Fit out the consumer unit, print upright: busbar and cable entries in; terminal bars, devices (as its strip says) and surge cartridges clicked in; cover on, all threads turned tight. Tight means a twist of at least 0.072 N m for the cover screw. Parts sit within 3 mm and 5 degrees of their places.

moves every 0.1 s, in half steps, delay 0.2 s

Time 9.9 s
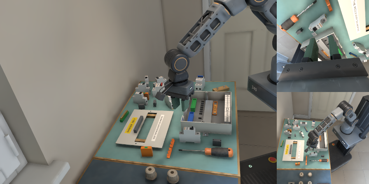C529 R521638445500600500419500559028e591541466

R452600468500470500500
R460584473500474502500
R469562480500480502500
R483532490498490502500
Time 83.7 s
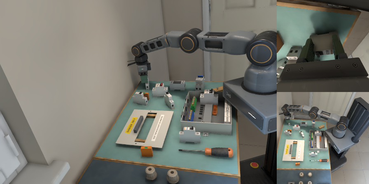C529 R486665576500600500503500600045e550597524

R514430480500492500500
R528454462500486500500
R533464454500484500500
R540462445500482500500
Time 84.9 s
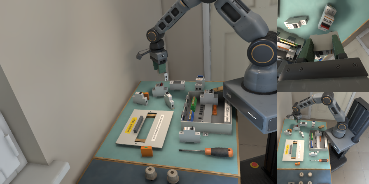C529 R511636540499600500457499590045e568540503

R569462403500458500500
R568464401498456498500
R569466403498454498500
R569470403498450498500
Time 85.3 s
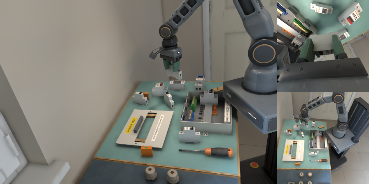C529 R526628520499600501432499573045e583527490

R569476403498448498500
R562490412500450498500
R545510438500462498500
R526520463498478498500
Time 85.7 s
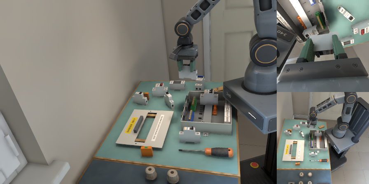C529 R540622499499600500410499544045e602521478

R510514485498490498500
hold
R500500500
hold
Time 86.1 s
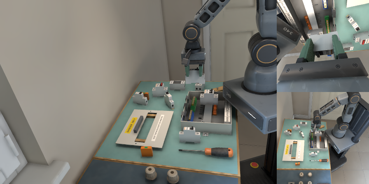C529 R545625492500600499405500530045e607521476

B497500500
B486500500
B472500500
B463500500
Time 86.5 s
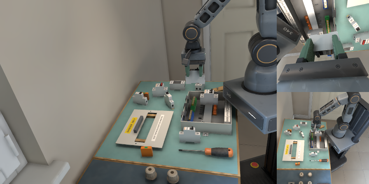C529 R546626492501600499405501530045e608521476

B465500500
B477500500
hold
hold
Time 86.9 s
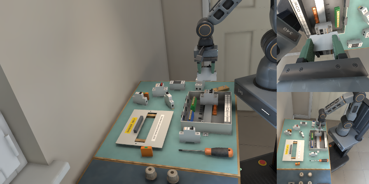C529 R560625495500600499405500530045e621521479

hold
hold
hold
hold
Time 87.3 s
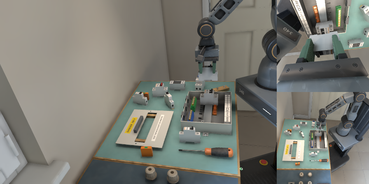C529 R561625495500600499405501530045e623521479

R500524500
R500550502
R500564502
R500562502
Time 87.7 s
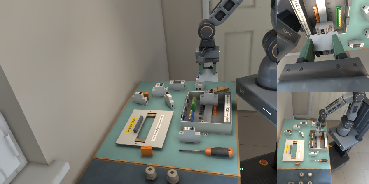C529 R561629495500600499405500530045e621521479

R502558502
R500558502502500502500
R500560502
R500560502
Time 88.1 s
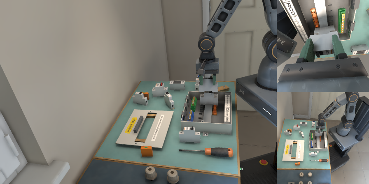C529 R561642496500600499405500530045e609523483

R500560502
R500556502
R500540504
R502524504
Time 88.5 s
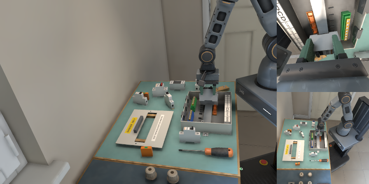C529 R561656496500600500405500530045e596527486

R502520502
R502522502
R500520502
R498516502
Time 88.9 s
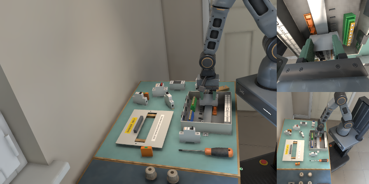C529 R561662496500600500405500531045e588531489

R498518502
R498522502
R498524502
hold
hold
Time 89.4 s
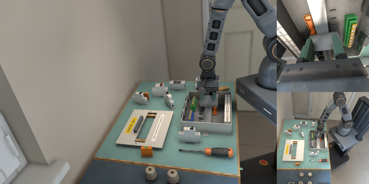C529 R561663496500600500405500531045e586533489

R498510502
R498498502
R498494502
hold
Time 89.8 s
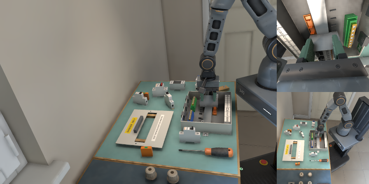C529 R561663496500600500405500531045e587533489

hold
R499494504500500500510
hold
hold
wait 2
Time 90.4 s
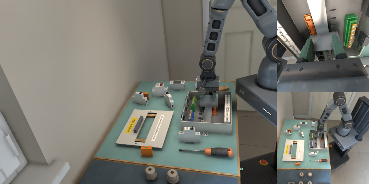C529 R561663496500600500405500531045e587532489

hold
R500500498
hold
hold
R500468500
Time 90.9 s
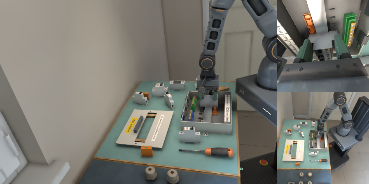C529 R561662497500600500405500531055e587532489

R498438496500500500507
R484434470500496500500
R467450442500492500500
R450472418500488500500
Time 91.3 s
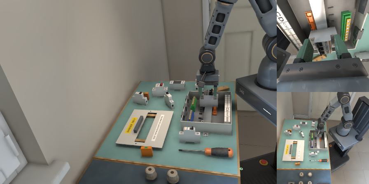C529 R560654496500600500405499531055e594528487

R444492406500490500500
R439506399500492498500
R439510399498494498500
R441510398498498500500
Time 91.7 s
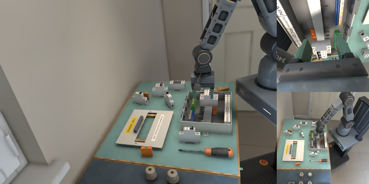C529 R550649478500600501403499524062e596527479

R441512400
R439514401498504500500
R442514404498506500500
R454512421
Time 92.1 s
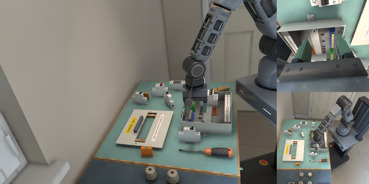C529 R537651457500600501403500522062e587532469

R467510442498504500500
R482506470
R493502491
hold
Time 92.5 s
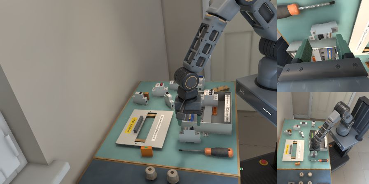C529 R528653442500600500403500526062e580538461

hold
R498516496
R495532495502500502500
R495542495
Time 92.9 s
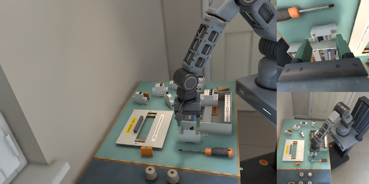C529 R528653441500600500403500526062e580539460

R500542498
R500540500
R500534500
R500520500
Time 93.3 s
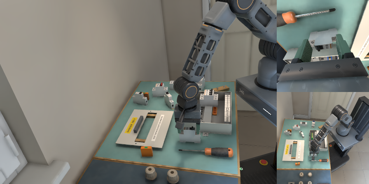C529 R527662441499600501403499526062e575543458

hold
hold
R500500500500500500460
R500500500500500500460
R500500500500500500460
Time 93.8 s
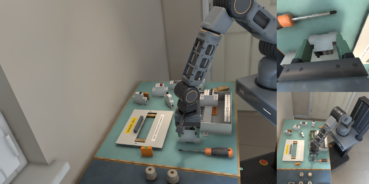C529 R527665441499600501403499526062e573546457

R500500500500500500460
R500500500500500500460
R500500500500500500490
R500500500500500500490
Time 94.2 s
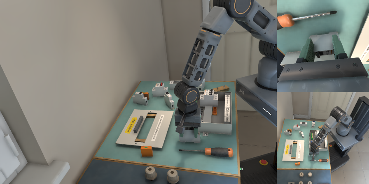C529 R527665441499600501403499526045e573546457

R500500500500500500490
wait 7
R502464504
R508428513
R528420547500498500500
R550438581500494498500
R563452601
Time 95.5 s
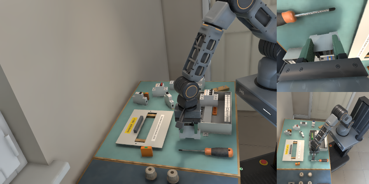C529 R528658442499600500403499526045e577541459

R565458605500498500500
R568464609
R568470611502502500500
R568476611502508500500
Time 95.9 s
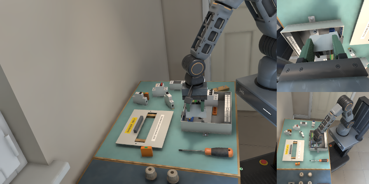C529 R540647461499600500403499523045e591530471

R565486607500510500500
R552524582500510498500
R535562556502508498500
R516580530
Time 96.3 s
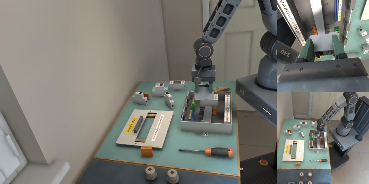C529 R554642484499600499404499527045e605524480

R505576511
R502548502
hold
hold
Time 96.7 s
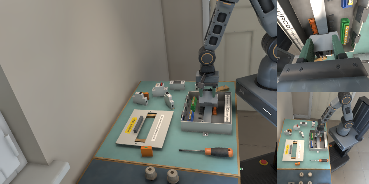C529 R559656492500600500405500531045e593529485

hold
R500508502
R502516504500502500500
R502522504
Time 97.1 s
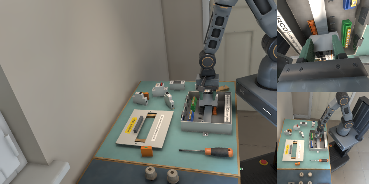C529 R559658491500600500405499531045e591530485

R500524502
R500520500
R500516500
R500518500
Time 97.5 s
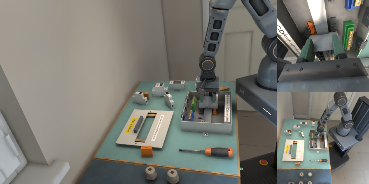C529 R559662492500600500405500531045e586532486

R500522500
R500524500
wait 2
R500510500
R500498500
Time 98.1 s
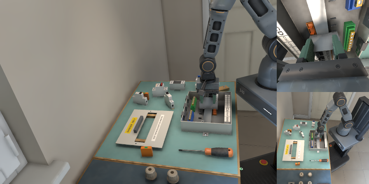C529 R559663492499600500405499531045e585533486

R500496500
hold
hold
R500496500500500500510
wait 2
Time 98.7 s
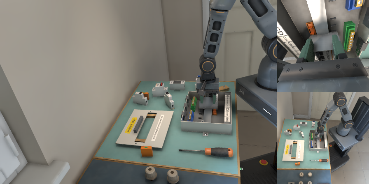C529 R559663492499600500405499531045e586533486

hold
hold
hold
hold
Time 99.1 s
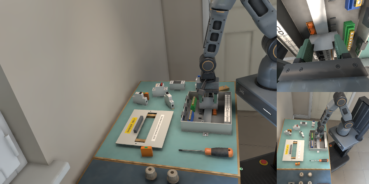C529 R559662492499600500405499531055e586532486

hold
R496464502500502500500
R487432508500508500507
R455434528500532500500
R418456550500558500500
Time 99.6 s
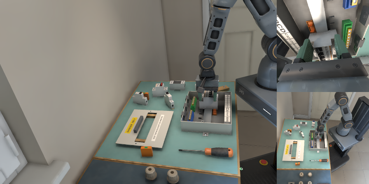C529 R559657492499600500405499532055e589531486

R395482565500570500500
R391498568500570500500
R391510566500570500500
R393516563500566500500
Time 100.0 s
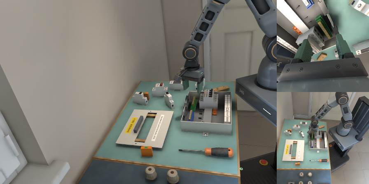C529 R542649503500600500427499568062e591530488

R412516553500554500500
R438512540500540500500
R466506520500522502500
hold
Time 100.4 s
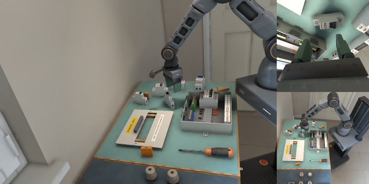C529 R521652516500600500463500593062e578540495

R500500500
hold
R500506500
R498526500
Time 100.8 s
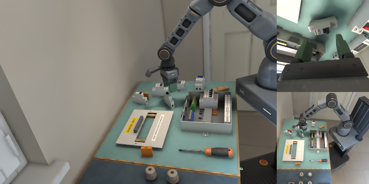C529 R519653517500600500468500595062e575543496

R498550500
R498560502
R498552502
R500530500
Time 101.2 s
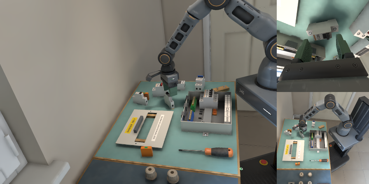C529 R518660517500600500468500595062e572546497

R500510500
hold
R500500500502498500460
R500500500502498500460
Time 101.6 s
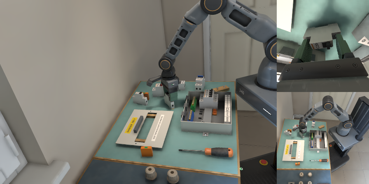C529 R518665518500600500468500595062e569550499

R500500500500500500460
hold
R500500500500500500460
R500500500500500500460
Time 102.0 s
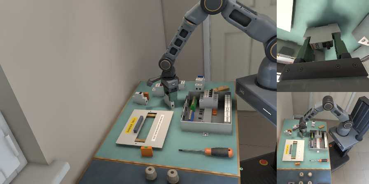C529 R518665518500600501468499595049e569550499

R500500500500500500490
R500500500500500500490
R500500500500500500490
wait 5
R507474493500514500500
R518448486500532500500
R533442474500552500500
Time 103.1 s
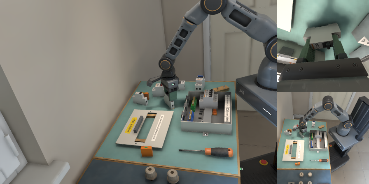C529 R518665518500600501469499595045e569550499

R542452467500568498500
R546460464500576498500
R548462464500580500500
R548464462500580500500
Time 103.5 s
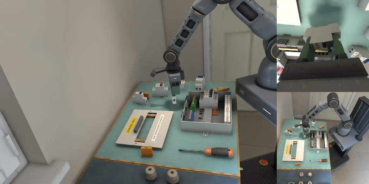C529 R526654512500600501510499599045e577541494

R548464462498580500500
R550466462498580500500
R550468462500580500500
R549470460500580498500
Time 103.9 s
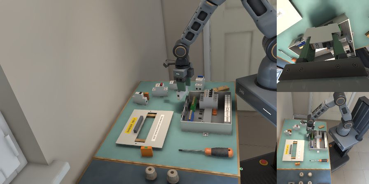C529 R536646504500600500564500577045e587532489

R550472462500580500500
R550474462500580500500
R550476462500580500500
R549480460500580500500
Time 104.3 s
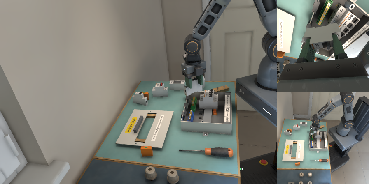C529 R547640495500600501596500528045e599526484

R548494462500574500500
R533544476498550500500
R513594490498524498500
R502604500
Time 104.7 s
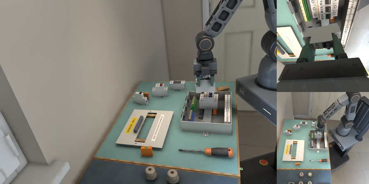C529 R557638487499600501597501475045e610522480

R500582500
R502544500
hold
hold
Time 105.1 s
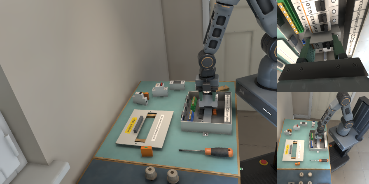C529 R558657486501600500595499469045e592529482

R500498500
hold
R500502502502500502500
R500506504
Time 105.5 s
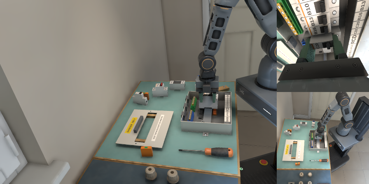C529 R558658486500600500595500469045e590530482

R501508506502498500500
R501510506
R502516502
R502522500
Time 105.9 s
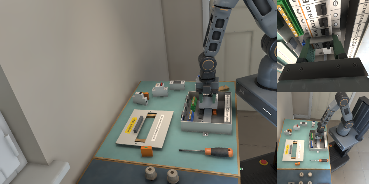C529 R558659487500600501595501470045e589530483

R500522500
R498516502
R498516502
R498522502
